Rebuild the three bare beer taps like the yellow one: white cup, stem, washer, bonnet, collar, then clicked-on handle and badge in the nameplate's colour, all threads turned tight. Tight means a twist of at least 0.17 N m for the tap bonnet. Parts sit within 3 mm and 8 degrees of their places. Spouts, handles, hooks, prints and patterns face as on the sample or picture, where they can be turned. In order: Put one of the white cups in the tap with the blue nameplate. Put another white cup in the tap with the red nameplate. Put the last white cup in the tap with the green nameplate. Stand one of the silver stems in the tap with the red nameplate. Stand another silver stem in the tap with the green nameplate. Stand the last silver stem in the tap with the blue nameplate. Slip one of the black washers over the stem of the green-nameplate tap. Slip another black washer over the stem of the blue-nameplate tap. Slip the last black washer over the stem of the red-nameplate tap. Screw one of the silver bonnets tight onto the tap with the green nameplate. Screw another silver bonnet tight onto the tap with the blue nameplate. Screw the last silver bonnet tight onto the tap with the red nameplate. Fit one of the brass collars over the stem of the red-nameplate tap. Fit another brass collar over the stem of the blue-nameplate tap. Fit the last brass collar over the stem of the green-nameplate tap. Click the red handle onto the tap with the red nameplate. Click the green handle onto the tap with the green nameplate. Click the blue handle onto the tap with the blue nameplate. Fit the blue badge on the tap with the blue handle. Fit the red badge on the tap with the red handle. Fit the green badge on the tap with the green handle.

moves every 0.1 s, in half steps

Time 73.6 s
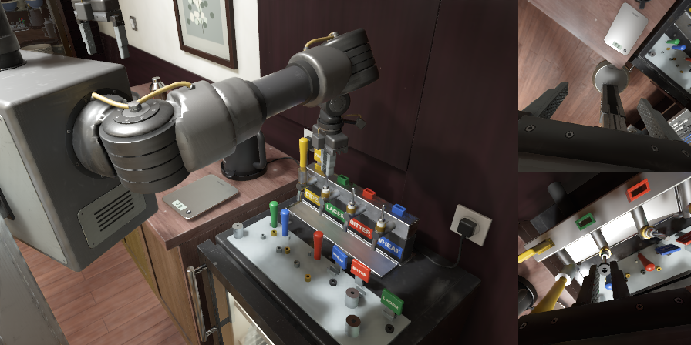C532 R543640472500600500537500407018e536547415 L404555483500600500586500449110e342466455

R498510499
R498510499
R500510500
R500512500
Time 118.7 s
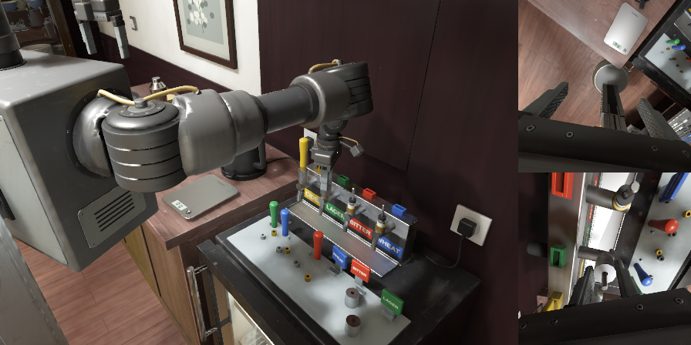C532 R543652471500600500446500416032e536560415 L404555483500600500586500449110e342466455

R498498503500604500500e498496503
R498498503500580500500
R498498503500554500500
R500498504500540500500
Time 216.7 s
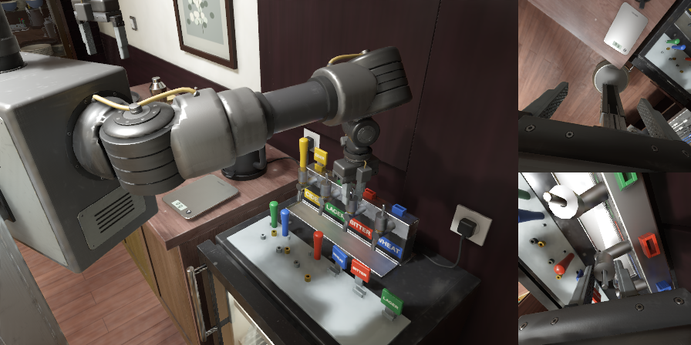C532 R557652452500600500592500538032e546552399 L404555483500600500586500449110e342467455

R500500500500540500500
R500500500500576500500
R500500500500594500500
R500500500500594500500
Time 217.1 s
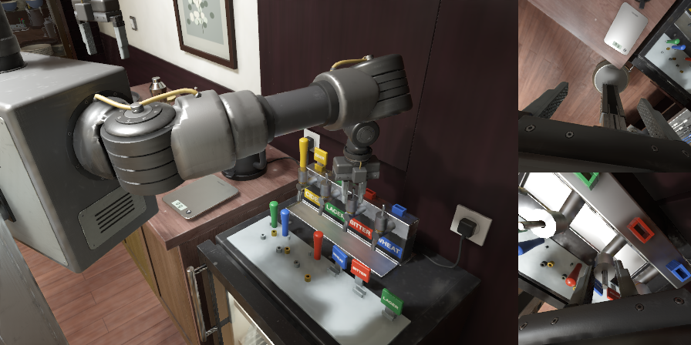C532 R557652452500600500600500494032e547554398 L404555483500600500586500449110e342467455

R500500500500572500500
R500500500500548500500
R500500500500536500500
R500500500500534500500
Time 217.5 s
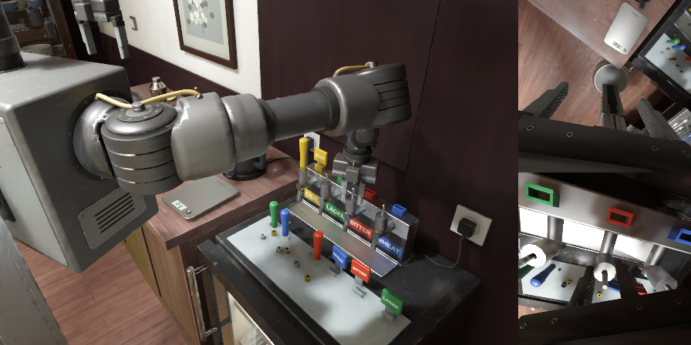C532 R557652452500600500589500454032e547557397 L404555483500600500586500449110e342467455

R502500501500532500500
R502500501500536500500
R503500499500560500500
R503498499500584500500
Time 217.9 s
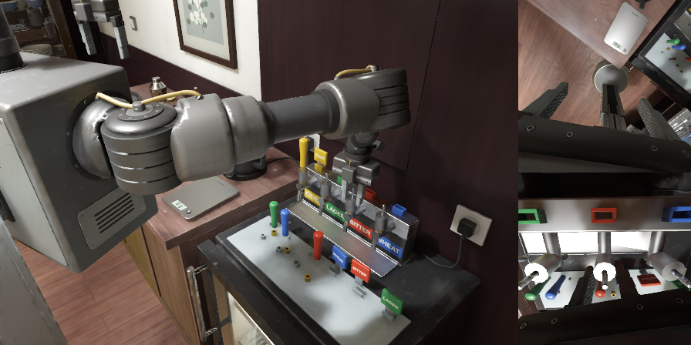C532 R557652452500600500570500429032e547559397 L404555483500600500586500449110e342467455

R503498499500596500500
R502498501500600500500e498500499
R502498501500600500500
R502498501500596500500e497492501
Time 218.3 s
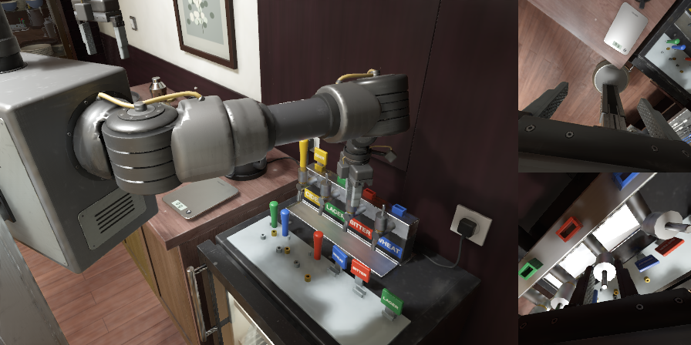C532 R557652452500600500507500400032e547560396 L404555483500600500586500449110e342467455

R503498499500580500500
R501498498500562500500
R501498498500554500500
R501498498500552500500e500496500
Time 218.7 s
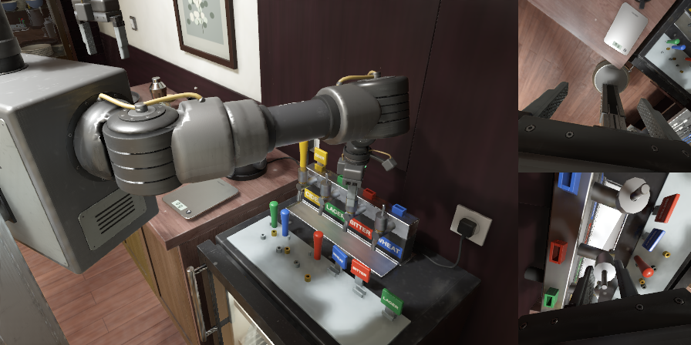C532 R557652452500600500459500409032e548561396 L404555483500600500586500449110e342467454

R501498498500552500500e499492502
R501498498500548500500
R500500500500498500500
hold
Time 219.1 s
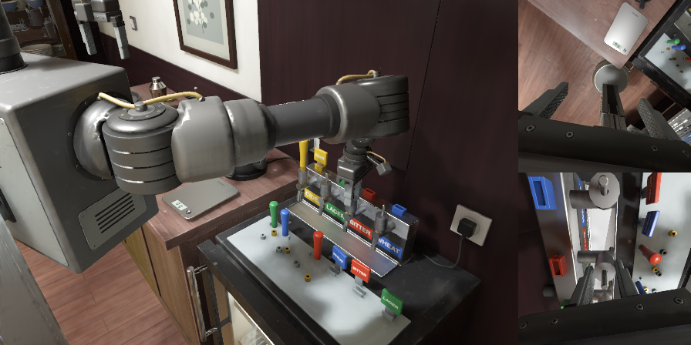C532 R557652452500600500438500421032e547560396 L404555483500600500586500449110e342467455

hold
hold
hold
R500500500500508500500
R500500500500520500500
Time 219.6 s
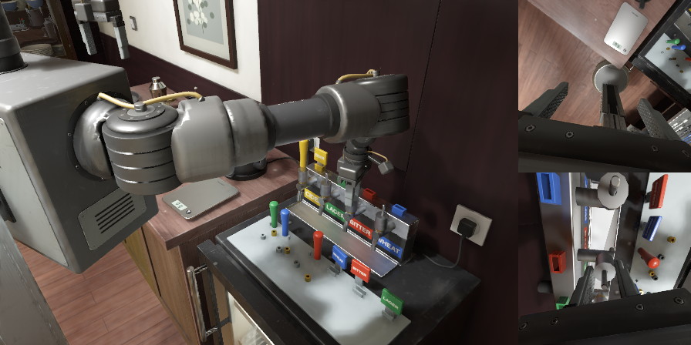C532 R557652452500600500441500419032e547560396 L404555483500600500586500449110e342467455

R500500500500526500500e498498499
R501500498500526500500
R500500500500526500500e499492502
R500500500500528500500
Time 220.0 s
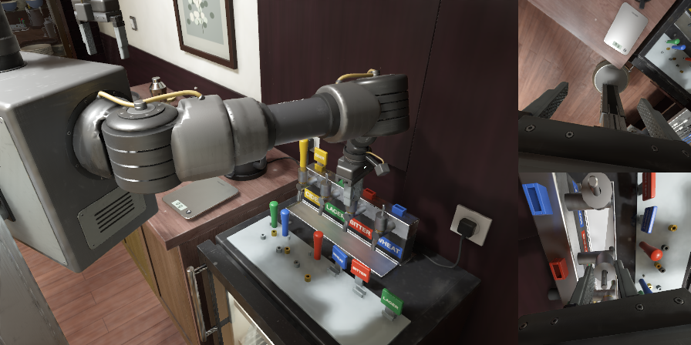C532 R557652452500600500428500431032e547560396 L404555483500600500586500449110e342467455

R500500500500528500500
R501500498500526500500
R501500498500520500500
hold
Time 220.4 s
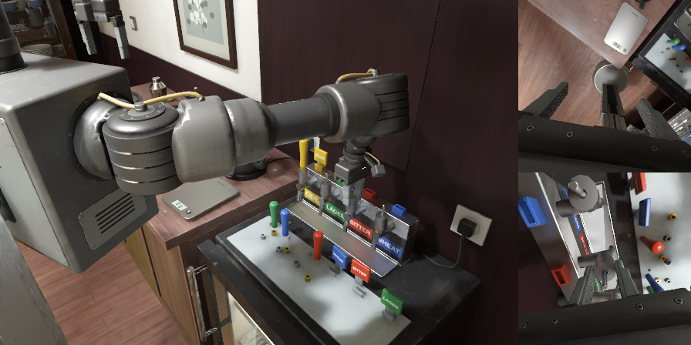C532 R557652452500600500419500442032e547560396 L404555483500600500586500449110e342467455

hold
R500500500500506500510
hold
hold
hold
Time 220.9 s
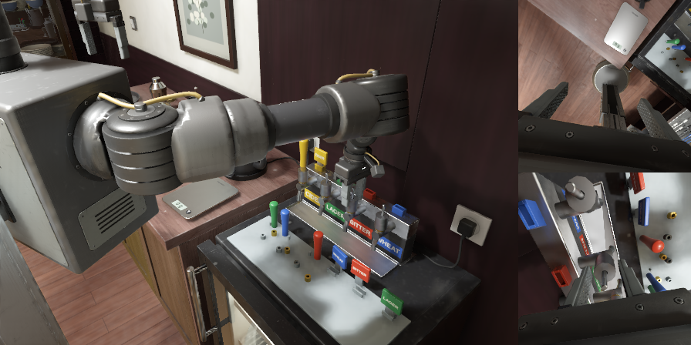C532 R557652452500600500418500443042e547560396 L404555483500600500586500449110e342467455

R500496500
R498476499e500478496
R498454499e506456494
R493434496e505440487
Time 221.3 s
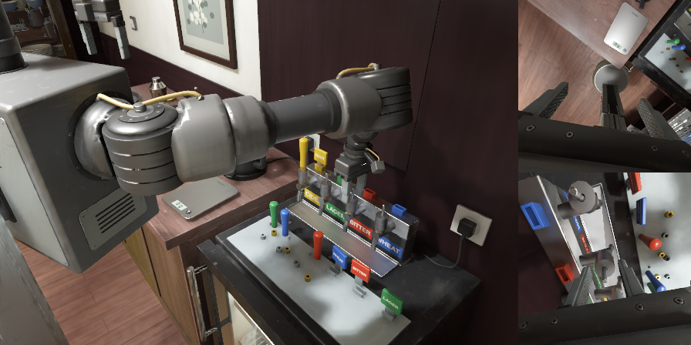C532 R557648452500600500417500444042e548556396 L404555483500600500586500449110e342467455

R485426487e505438480
R471434470500496500500e511452460
R459456455500492500500e517478447
R450484446500488500500
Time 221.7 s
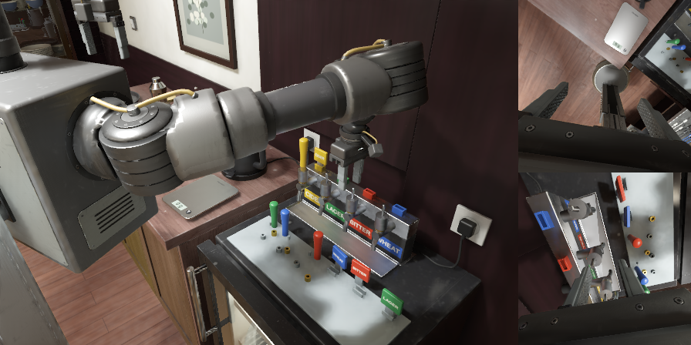C532 R552635446501600500418501442042e550546388 L404555483500600500586500449110e342467455

R446510441499484502500
R445536443499482502500
R446558446499480502500
R448578449499476502500
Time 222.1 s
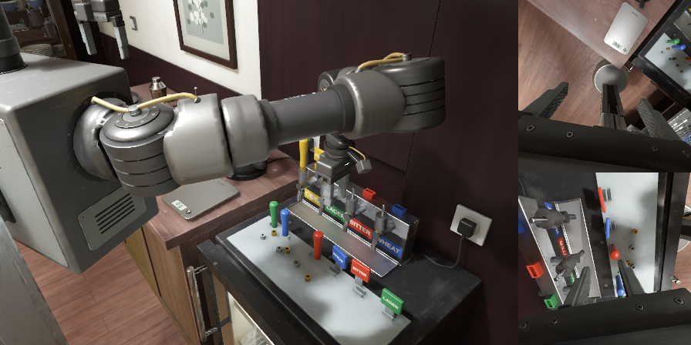C532 R541641434501600500426501432042e553550379 L404555483500600500586500449110e342467455

R450594450499472502500
R452602451500472500500e502550492
R455604453500474500500
R457602454500478500500
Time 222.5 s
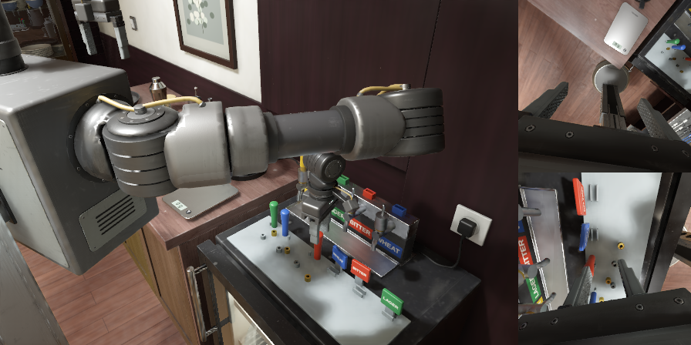C532 R531662424500600500441500419042e553562377 L404555483500600500586500449110e342468454

R461596459502482501500
R472580472502488501500
R484558484500494500500
R492530493
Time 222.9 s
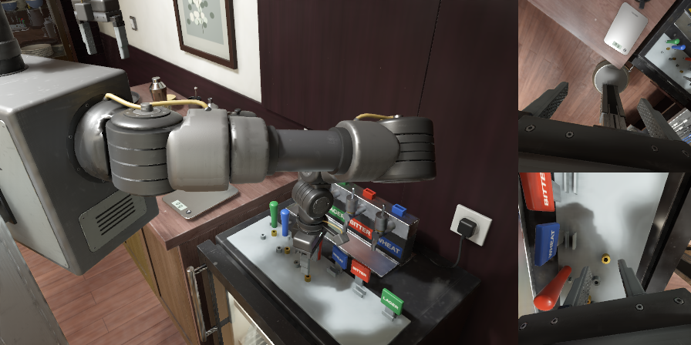C532 R524679418500600500449500414042e552573377 L404555483500600500586500449110e342468454

hold
hold
hold
hold
hold
